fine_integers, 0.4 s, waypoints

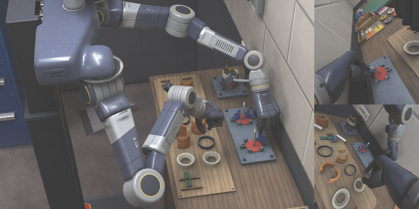R 400 -120 120, 0 0 -100, 87 50 0, 4, tips 15 33 124, 16 60 125, 7 44 74, -10 41 66, -22 39 60. L 586 -122 81, 1 -8 -100, -9 99 -8, 0, tips 15 -37 125, 17 -51 125, 6 -45 66, -10 -42 59, -21 -40 54. Base. Camera 112 -1357 1299, 8 76 -64, 99 -14 -5
40036,-12005,11991,15753,27179,42,388,1509,3313,12423,1565,6045,12530,663,4356,7402,-977,4053,6565,-2160,3897,5963,58624,-12209,8068,-1464,31331,-1206,0,1517,-3721,12466,1669,-5086,12532,646,-4461,6613,-1038,-4176,5922,-2135,-4031,5401,0,0,0

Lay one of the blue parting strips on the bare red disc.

40038,-12008,11991,15753,27175,28,419,1503,3324,12422,1527,6091,12539,663,4333,7368,-978,4048,6541,-2115,3893,5912,58370,-12447,7419,-1681,31183,-546,0,1600,-4374,12273,1670,-4979,12430,648,-4463,6602,-972,-4124,5970,-2085,-4024,5399,-2,-10,-1
